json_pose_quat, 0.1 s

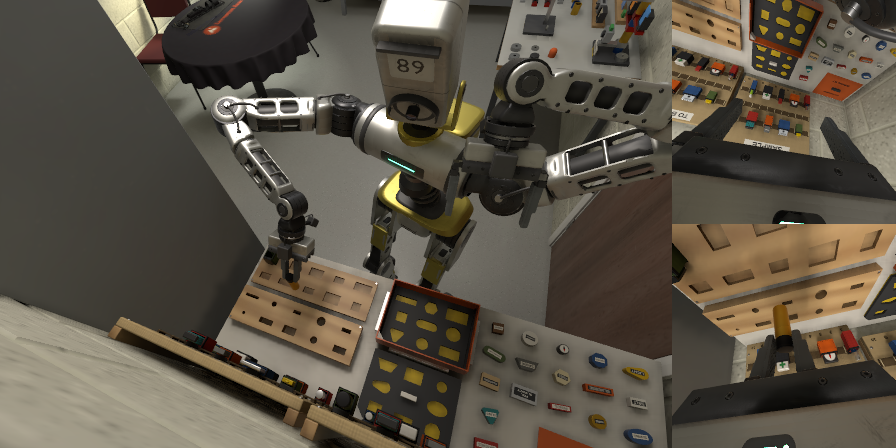R 440 -124 159, 50 17 -85, -32 95 0, 23. L 198 227 467, 49 21 -85, -40 92 0, 110. Base. Camera 565 285 969, -33 -43 -84, -64 76 -13
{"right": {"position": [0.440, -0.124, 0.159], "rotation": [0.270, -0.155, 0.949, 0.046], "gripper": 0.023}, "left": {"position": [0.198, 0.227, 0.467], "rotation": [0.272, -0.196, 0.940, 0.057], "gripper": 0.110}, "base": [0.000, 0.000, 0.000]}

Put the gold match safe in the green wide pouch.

{"right": {"position": [0.429, -0.171, 0.151], "rotation": [0.270, -0.155, 0.949, 0.044], "gripper": 0.017}, "left": {"position": [0.198, 0.227, 0.466]}}
